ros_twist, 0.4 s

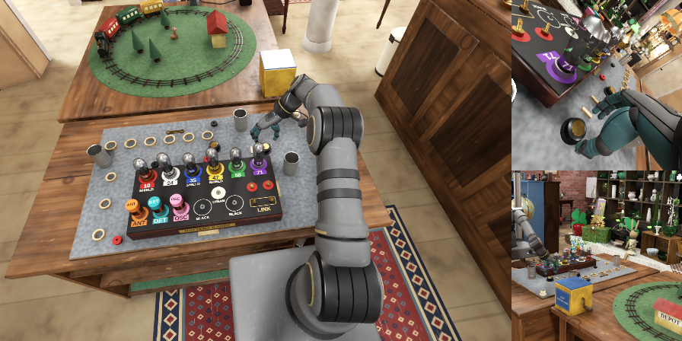R 571 27 67, 0 0 -100, 0 100 0, 50, tips 13 8 105, 18 70 106, 3 71 106. Base. Head -9 56. Camera 10 148 724, 55 -8 -83, -15 -99 0

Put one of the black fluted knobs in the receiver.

twist: {linear: {x: -0.022, y: 0.001, z: -0.052}, angular: {x: 0.00, y: 0.00, z: -0.02}}
gripper: {position: 0.050}
thumb: {thumb_x: 0.000, thumb_y: 0.000, thumb_z: 0.000}
index: {index_x: 0.000, index_y: 0.000, index_z: 0.000}
middle: {middle_x: 0.000, middle_y: -0.004, middle_z: 0.000}
cmd_vel: {linear: {x: 0.000, y: 0.000}, angular: {z: 0.000}}
head: {pan: 0.00, tilt: 0.00}
